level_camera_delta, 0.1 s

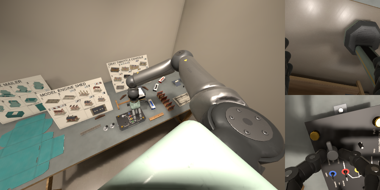R -56 680 420, 1 100 1, 30 1 -95, 15, tips 0 -17 145, 23 81 144, 0 16 147, -23 84 143. L -547 358 -135, 0 100 0, 82 0 57, 126, tips 0 76 145, 23 -74 147, 0 -74 147, -23 -74 147. Base. Head -34 49. Camera 741, 0 75 66, 100 0 0

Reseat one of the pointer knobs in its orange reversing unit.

R500500500500500500501t500500500i500500500m500501500r500497502 B500500500
